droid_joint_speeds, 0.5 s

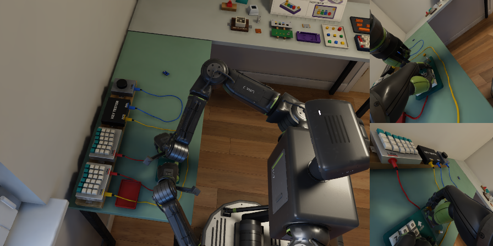R joints 102 24 -119 102 69 -92 137, 495 -168 47, 1 -3 -100, 54 -84 3, 6, tips 18 36 123, 23 57 125, 6 58 124, -9 40 63, -21 39 57. L joints 45 11 -49 92 64 -74 -31, 438 -75 12, 1 -11 -99, -7 99 -11, 0, tips 33 -78 94, 29 -110 121, 6 -40 64, -10 -38 59, -22 -38 55. Torso joints 406. Base. Camera 379 390 1140, 3 -55 -84, -99 -12 4

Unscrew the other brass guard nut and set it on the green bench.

[0.18, 0.74, -0.25, 0.44, -0.70, 1.47, -1.78, 1.00, -0.005, -0.001, 0.000, 0.001, -0.002, 0.000, 0.000, 0.000, 0.000, 0.000, 0.000, -0.007, -0.001, 0.001, -0.006, 0.00, 0.00, 0.00, 0.00, 0.00, 0.00, 0.00, 1.00, 0.000, 0.000, 0.000, 0.000, 0.003, -0.001, 0.000, 0.000, 0.000, 0.000, 0.000, 0.000, 0.000, 0.000, 0.000, -0.001, 0.000, 0.000, 0.000]
